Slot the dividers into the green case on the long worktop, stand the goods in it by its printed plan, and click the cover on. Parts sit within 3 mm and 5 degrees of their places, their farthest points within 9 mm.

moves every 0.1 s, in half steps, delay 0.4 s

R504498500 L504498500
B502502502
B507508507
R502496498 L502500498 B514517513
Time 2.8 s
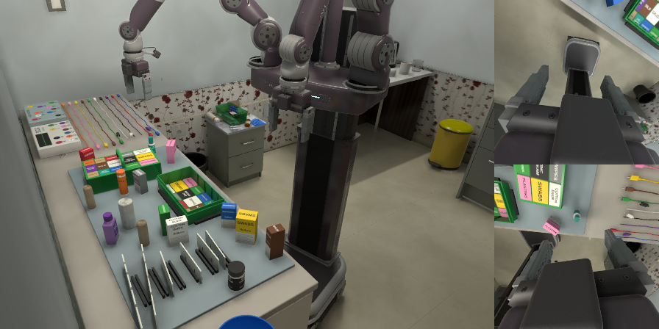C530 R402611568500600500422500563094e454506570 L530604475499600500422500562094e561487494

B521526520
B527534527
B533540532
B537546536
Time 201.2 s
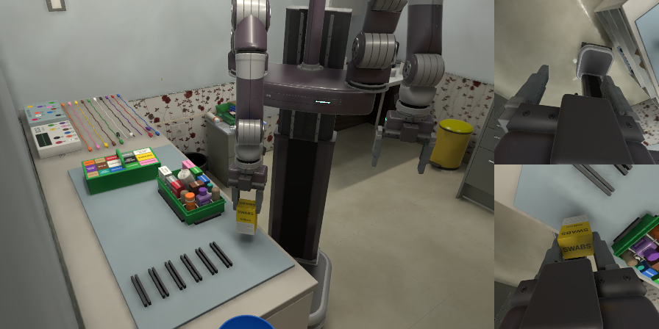C530 R502645446500600499403500522052e503526477 L592604432500600500404500528094e592491474

R413486596502532500500
R413494596502534500500
R413498598502536500500
R413498598502538500500
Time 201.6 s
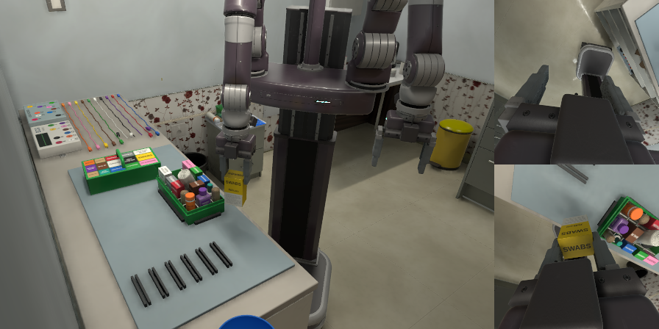C530 R492629457500600499405501532052e497509487 L592604432500600500404500528094e592491474

R413496598502538502500
R413496600502538502500
R413496598502536502500
R413500598502532502500
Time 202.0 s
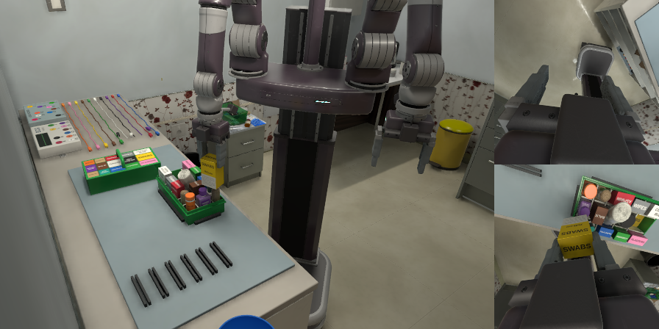C530 R474627476501600499416501554052e485504497 L592604432500600500404500528094e592491474

R417508595502528502500
R426516585502524500500
R448524561502516500500
R474528534502508502500
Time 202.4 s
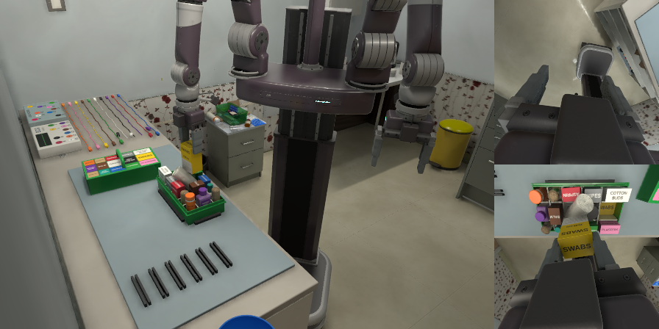C530 R457627496501600499433501574052e472502509 L592604432500600500404500528094e592491474

R491520515
R498506506
hold
hold
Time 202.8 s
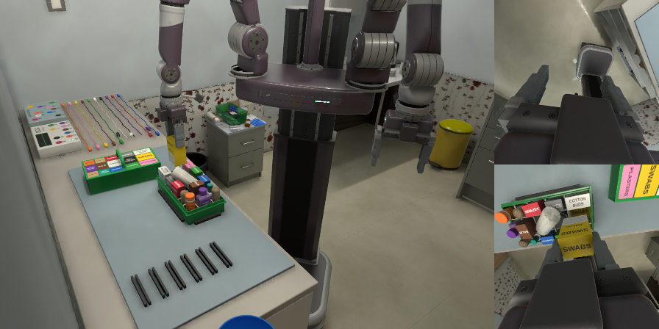C530 R444631511501600499444502583052e461505519 L591604432500600500404500528094e592491474

hold
hold
R502520502
R502542502502500500500
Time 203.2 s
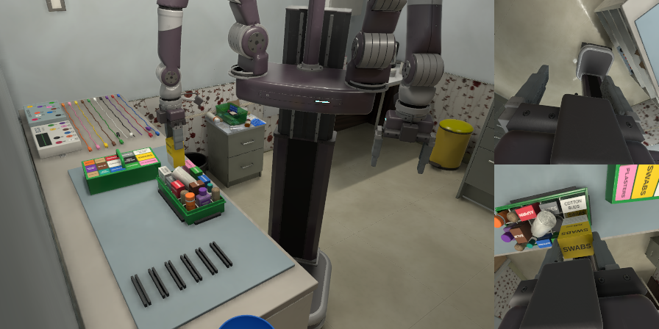C530 R443632512500600500445500584052e459507519 L591604432500600500404500528094e592491474

R502548502
R500542500e490540493 Le500500498
R500534500e498536500 Le500500496
R504526502e498528500
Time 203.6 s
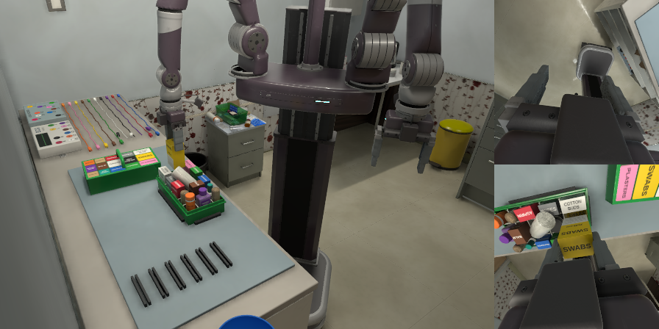C530 R443635512500600500445500584052e458508519 L592604432500600500404500528094e592491474

R504514502e498516500 Le500502500
R502504502e498506500
Re498500500
hold
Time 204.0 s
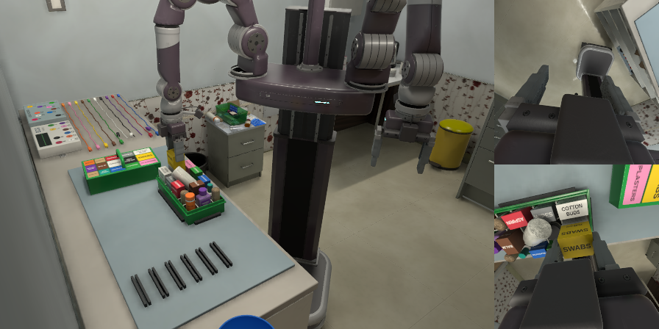C530 R443644512500600501445500583052e455517517 L591604432500600500404500528094e592491474

R502500502
R502510502e500512502 Le500500498
R502522502e498524502 Le500498496
R500534504e496536502 Le500498496
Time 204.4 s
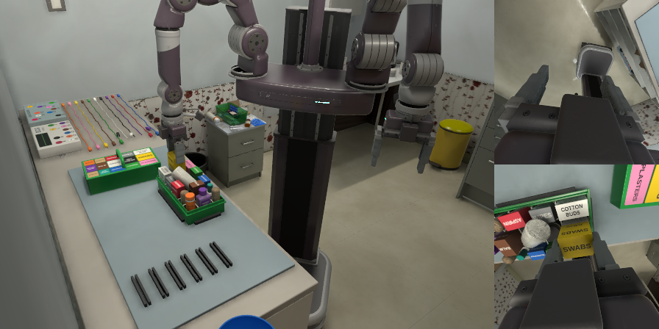C530 R443645512500600501445500583052e454519517 L591604432500600500404500528094e592490474

R500542504
R500536502
R502522502498500500500
R502510502
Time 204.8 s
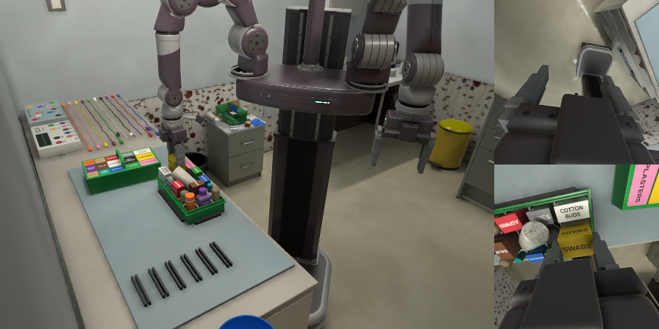C530 R444649512500600501445500583052e454521517 L591604432500600499404500528094e592490474

R502502502
Re519506511 Le500506506
Re523506514
Re523506514
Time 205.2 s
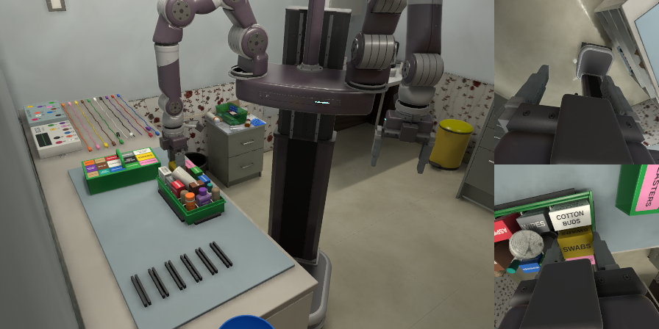C530 R443655512500600500445500583052e452528516 L591604432500600500404500528094e592490473

Re523506514
Re482500493 Le500500502
hold
R502502502500500500508
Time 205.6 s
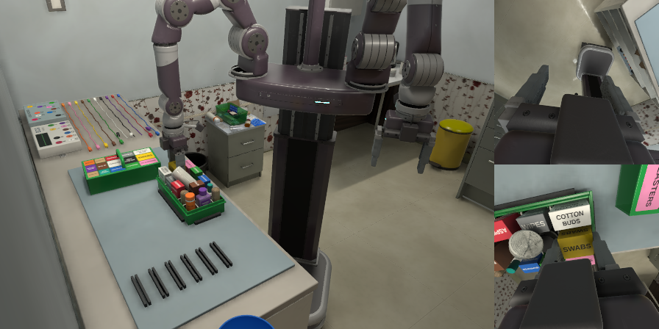C530 R443655512500600500445500583052e451528515 L591604432500600500404500528094e592491474

hold
R500500502
hold
hold
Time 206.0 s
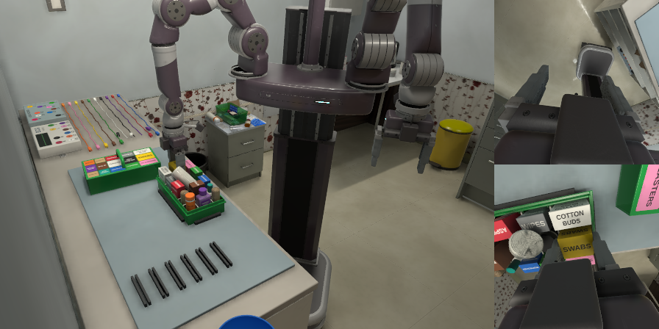C530 R443655512500600500445500583052e449528514 L591604432500600500404500528094e592491474

R502494502
R502488502
R502474500
R502458500500502500500e502460500 Le500500502
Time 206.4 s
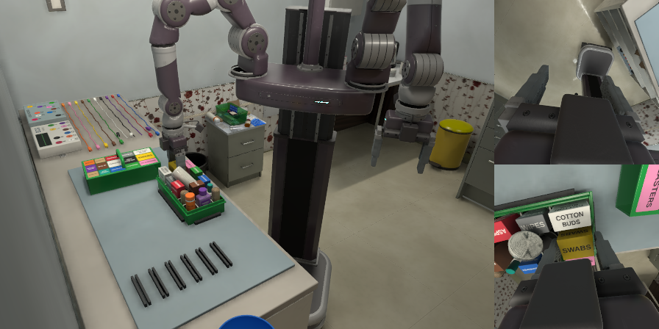C530 R443656512501600500445500583060e449528515 L591604432500600500404500528094e592491474

R500434496500508500500
R499420492500516500500
R499434488502522496500
R499460486502528494500
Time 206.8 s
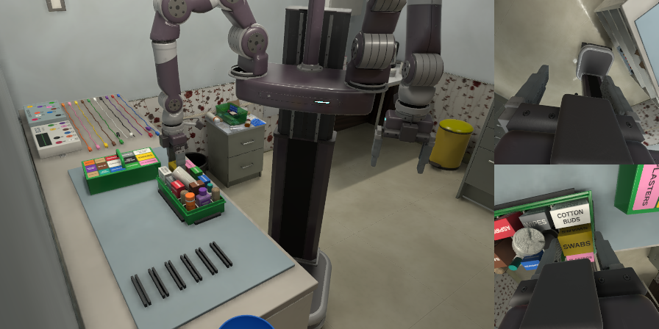C530 R443652512500600500445500583060e450526515 L591604432500600500404500528094e592491474

R497478486504530494500
R497488486506528494500
R501496488507526490500
R501500488507524488500
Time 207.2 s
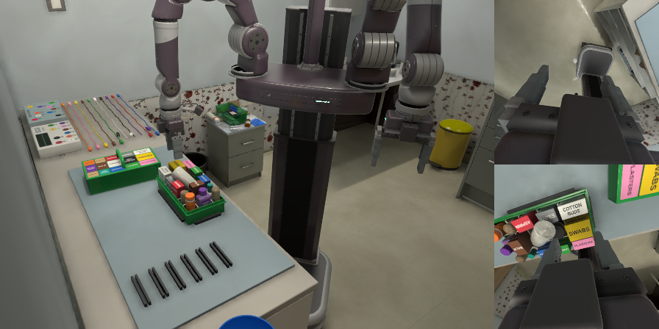C530 R443639510502600501456500590060e454513516 L592604432500600500404500528094e592491474

R503502490511524487500
R501504488515530485500
R501506486513534485500
R503506484503530482500
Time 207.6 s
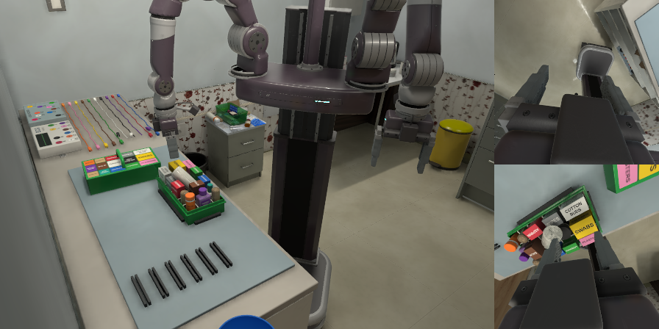C530 R442637507508600504475498597060e454512514 L591604432500600500404500528094e592491474

R505506486491522481500
R505504488483516481500
R503500490479514483500
R503500490479512483500
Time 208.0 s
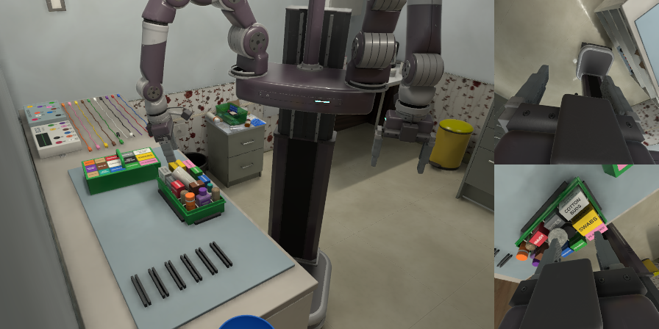C530 R442638504520597510495491599060e451516510 L591604432500600500404500528094e592491474

R503500490479512483500
R505502488481512483500
R505502488481512483500
R503502490481512483500
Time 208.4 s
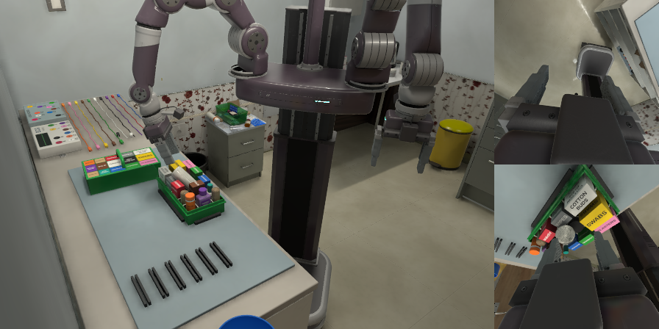C530 R443639501533594496507502600060e447519513 L591604432500600500404500528094e592491475

R503504490485512483500
R503510490493510487500
R501514492497508492500
hold
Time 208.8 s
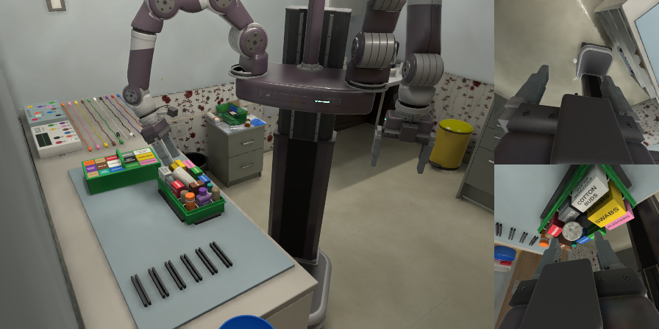C530 R443640498544588480516514598060e442524518 L591604432500600500404500528094e592491474

hold
hold
hold
hold
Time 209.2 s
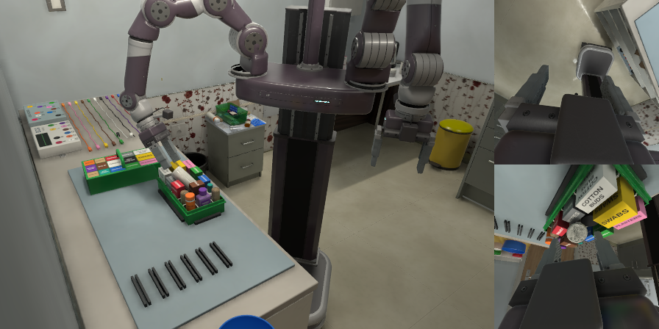C530 R443642496550582472524517595060e439529520 L591604432500600500404500528094e592491474

R506508498500498500490
R510516497
R516520495498498500500
R521520493496498502500
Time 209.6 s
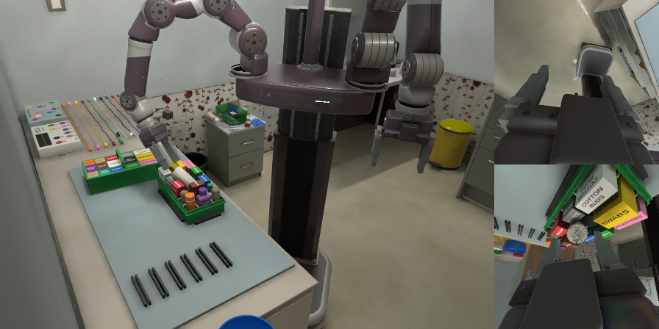C530 R443642496549582472524518595060e439530520 L591604432500600500404500528094e592491475

R523520494494498502500
R521518493496498502500
R516518495498498502500
R510516497498498502500
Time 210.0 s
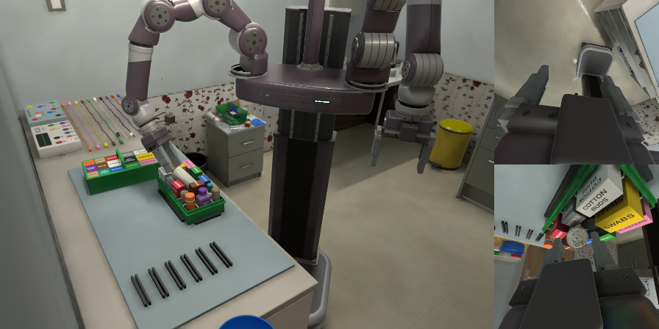C530 R445646495550582472523518596050e438532519 L591604432500600500404500528094e592491474

hold
hold
R502498502
hold
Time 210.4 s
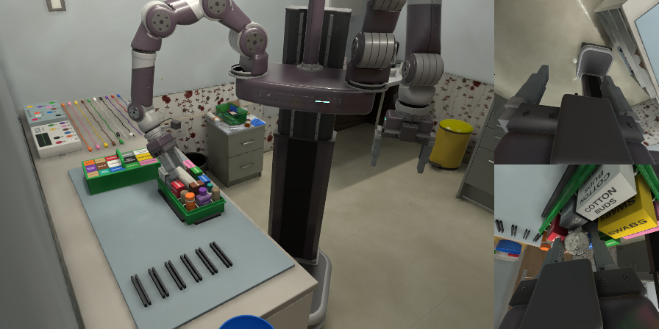C530 R449650494550582471521521596050e439536517 L591604432500600500404500528094e592491475

hold
hold
R502498500
R504498500
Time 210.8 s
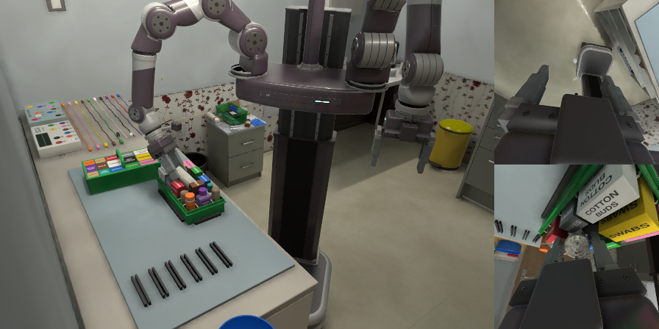C530 R449651494549582471521521595050e439537517 L591604432500600500404500528094e592491475

hold
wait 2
R502498502500500500481
hold
hold
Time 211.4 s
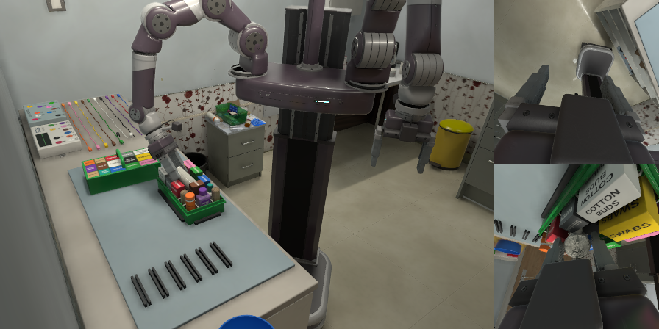C530 R450651493549582471521521595050e439537517 L591604432500600500404500528094e592491475

hold
hold
hold
hold
hold
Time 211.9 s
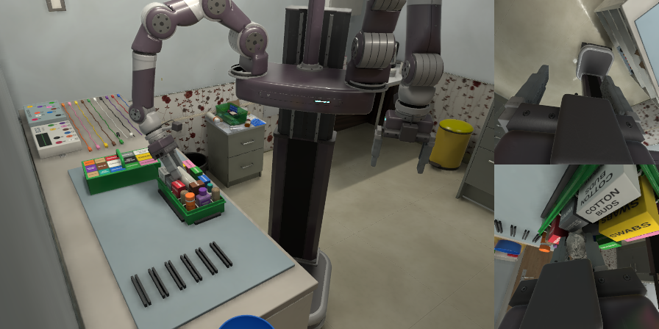C530 R450651494549582471521521595031e439537517 L591604432500600500404500528094e592491474

R500492500
R500482500502500502500
R500474500506502506500
R502474500515504513500
R504476498523506514500
R504480496529510512500
R502484494531514512500
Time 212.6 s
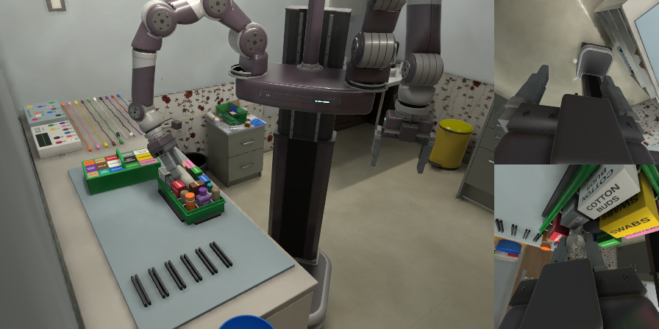C530 R449649493548583472521520596031e440535517 L591604432500600500404500528094e592491475

R500488496531516510500
R502492496531518510500
R502494498533520510500
R502494496533524512500
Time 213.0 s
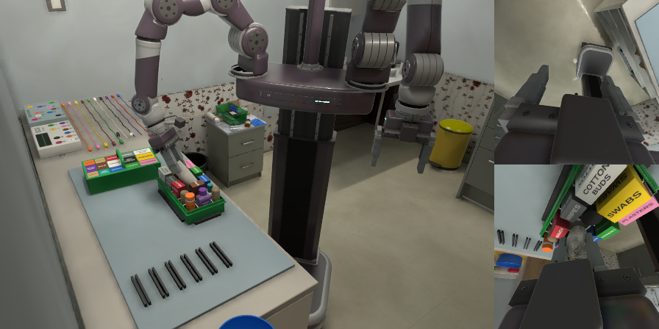C530 R449645493539591484525506597031e444526512 L591604432500600500404500528094e592491474

R504494496533526514500
R506494496531530516500
R508496499531532518500
R510496499529536522500
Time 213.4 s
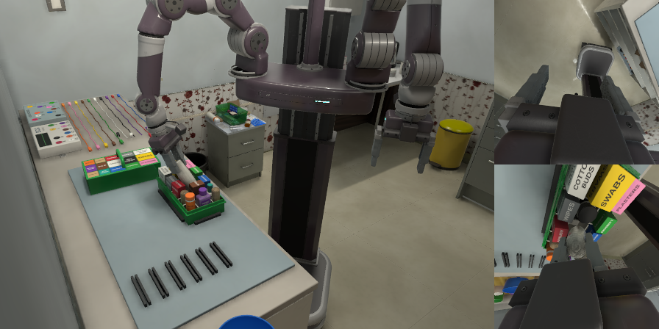C530 R449643491531595502538486591031e449522504 L591604432500600500404500528094e592491475

R512494499524538526500
R516494501520536529500
R518496501514528531500
R518498501508518533500
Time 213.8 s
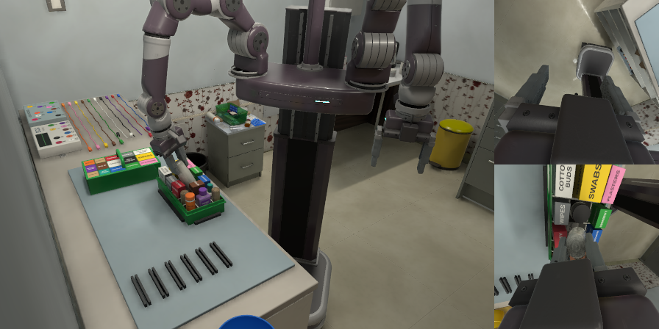C530 R450643490522596517559473576031e453521496 L591604432500600500404500528094e592491475

R516498501504510532500
R516500503502504530500
R516502501500502528500
R514500501500500524500
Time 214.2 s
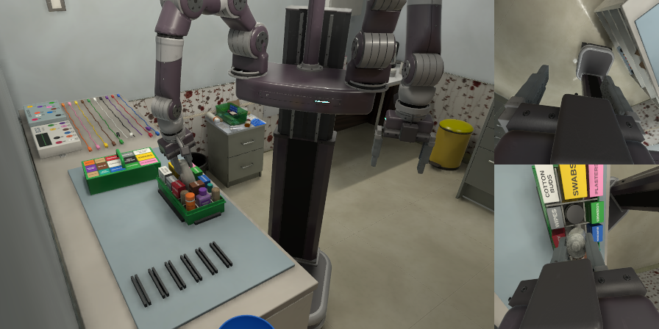C530 R453642490507596526579478557031e461520491 L591604432500600500404500528094e592491475

R510500501501500518500
R506500500499500512500
hold
hold
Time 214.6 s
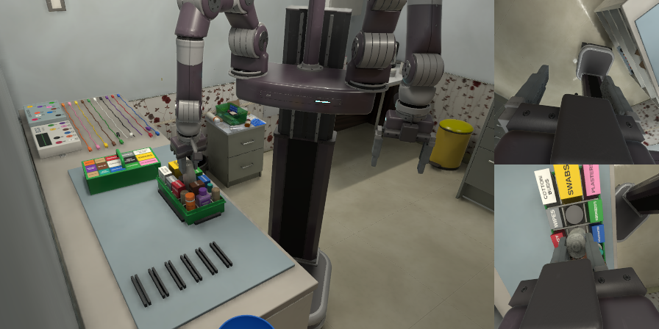C530 R457642490488595528583495555031e472519488 L592604432500600500404500528094e592491475

hold
hold
hold
R500498504
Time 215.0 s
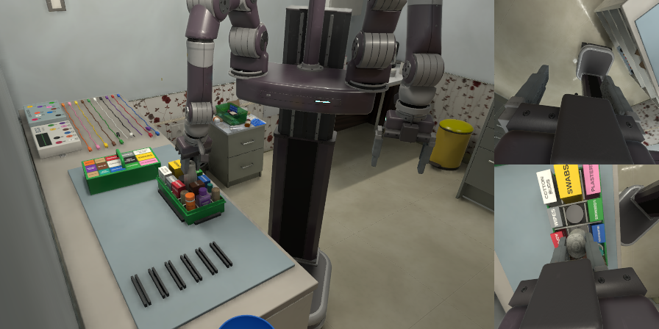C530 R458643490481594528583501555031e477520488 L592604432500600500404500528094e592491475

hold
hold
hold
hold
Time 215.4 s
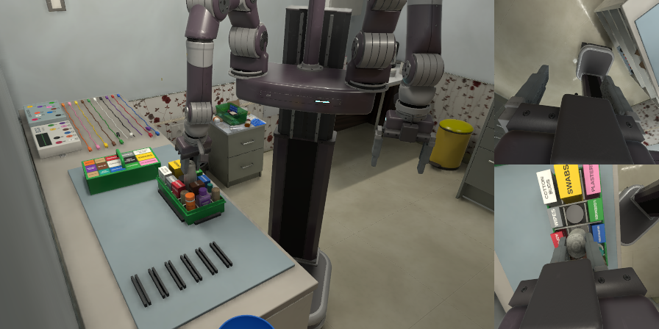C530 R458643490481594528583500555031e477520488 L592604432500600500404500528094e592491475

R502508502502502500500
R504516504504502498500
R504520504
R502520502
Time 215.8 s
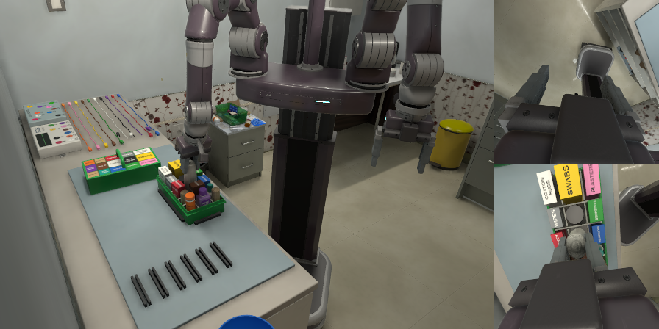C530 R458642490481594528583500555031e477520489 L592604432500600500404500528094e592491475

R500520502
R500516502e502520504 Le500500498
R500510502
hold
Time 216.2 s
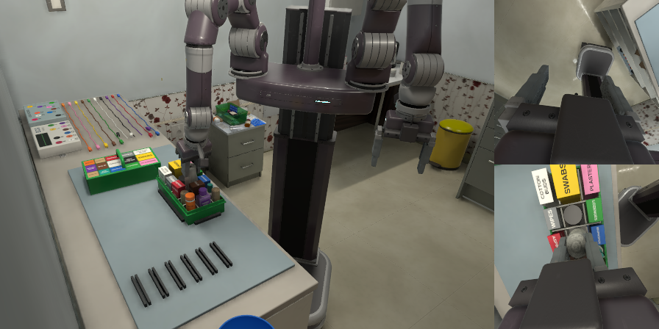C530 R458646490482594530584499554031e476523487 L592604432500600500404500528094e592491475

hold
hold
hold
R500510502
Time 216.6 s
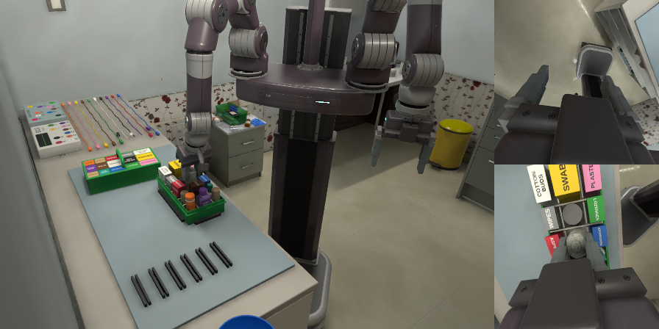C530 R458649490482594530584499554031e476527487 L592604432500600500404500528094e592491474

R500520502
R500528500e504530502 Le500500498
R502528502e505532508 Le500500496
R502524502e505528508 Le500500496
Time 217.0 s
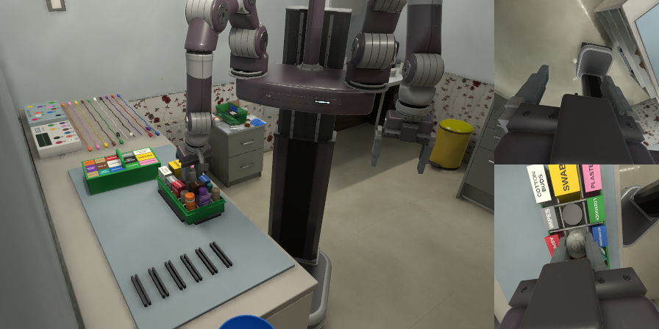C530 R458649490482594530584499554031e476527487 L592604432500600500404500528094e592491474

R502518502
hold
R500502502
hold
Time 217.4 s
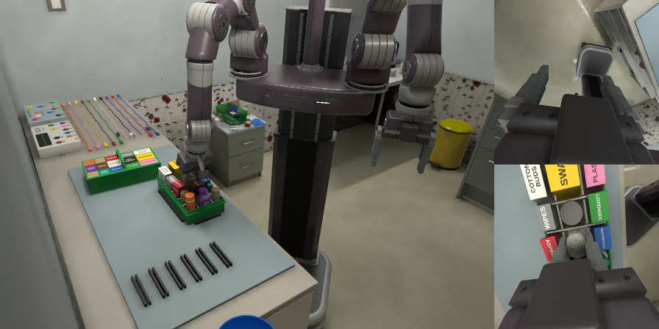C530 R458655490482594530584499554031e476533488 L591604432500600500404500528094e592491474

hold
R500498502500500500512
hold
hold
hold
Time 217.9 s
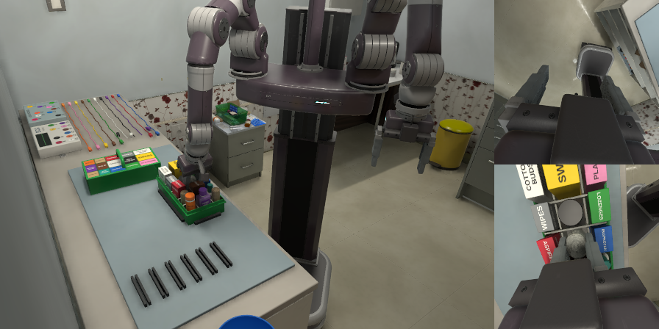C530 R458657490482594530584499555031e477535488 L592604432500600500404500528094e592490474

R500498500
R500494500
R500490502
R500482502
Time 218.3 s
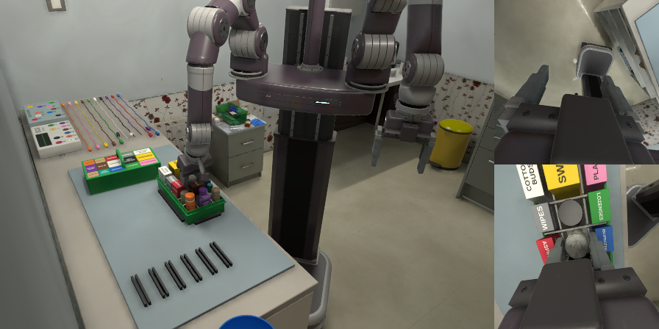C530 R458657490482594530584499554043e477535488 L592604432500600500404500528094e592490474

R502474504
R502462502
R502456502
R500456500
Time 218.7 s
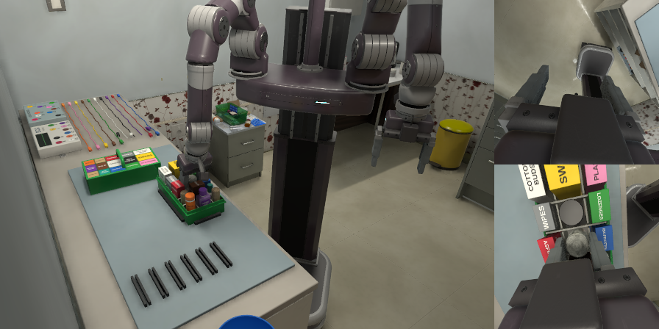C530 R458656490482594530584499555043e477534488 L592604432500600500404500528094e592490474

R500460502
R500470502
R500480502
hold
